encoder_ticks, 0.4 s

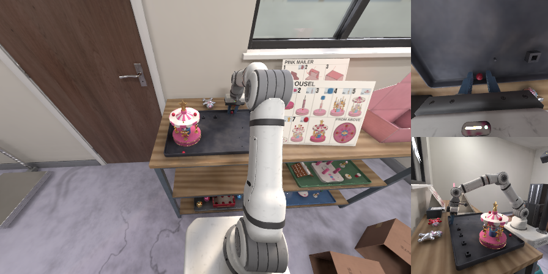R joints 4 36 77 1 57 -5, 718 -46 22, 17 0 -98, -1 100 0, 30. Torso joints 334. Base. Camera 5 147 518, 71 -3 -71, -4 -100 0
2096,2459,2928,2058,2692,1988,30,334,0,0,2048

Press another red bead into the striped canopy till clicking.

2096,2460,2927,2058,2692,1988,0,334,0,0,2048
